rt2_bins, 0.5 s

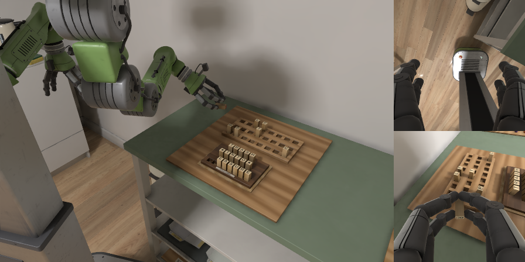R 535 -362 120, -3 -81 -59, -100 4 -1, 0, tips 19 -7 146, 18 6 145, -18 14 146, -18 -14 147. L 358 148 192, 0 0 -100, 0 -100 0, 126, tips 18 74 147, 18 -74 147, -18 -74 147, -18 74 147. Base. Camera -405 -518 665, 79 21 -58, 24 -97 -2

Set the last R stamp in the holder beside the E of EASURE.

0 126 126 128 166 126 69 255 128 128 128 128 128 128 128 128 128 128 128 128 128 128 128 128 128 128 0 128 128 128 128 128 128 128 128 128 128 128 128 128 128 128
